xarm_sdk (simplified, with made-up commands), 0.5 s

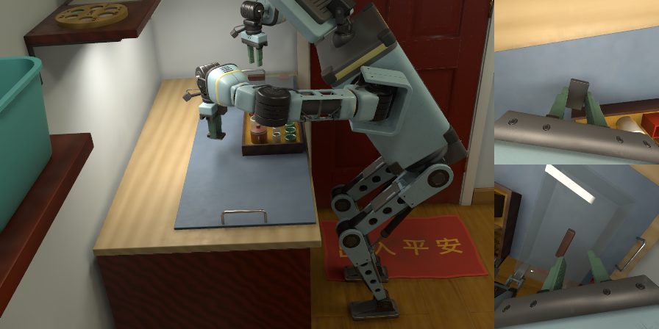R 450 -337 155, 0 0 -100, 63 -77 0, 42. L 579 146 91, 0 0 -100, -35 -94 0, 31. Base. Camera 359 1755 931, 7 -85 -52, -100 -3 -7
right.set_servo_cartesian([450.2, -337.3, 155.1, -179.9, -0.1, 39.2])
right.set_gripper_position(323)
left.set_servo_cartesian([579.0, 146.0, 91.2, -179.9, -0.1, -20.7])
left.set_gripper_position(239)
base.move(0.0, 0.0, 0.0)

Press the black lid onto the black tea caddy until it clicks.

right.set_servo_cartesian([450.3, -337.2, 154.8, -179.9, -0.1, 39.2])
left.set_servo_cartesian([515.8, 24.4, 108.4, -180.1, 0.1, -10.4])
left.set_gripper_position(1)
base.move(0.0, -0.1, 0.0)
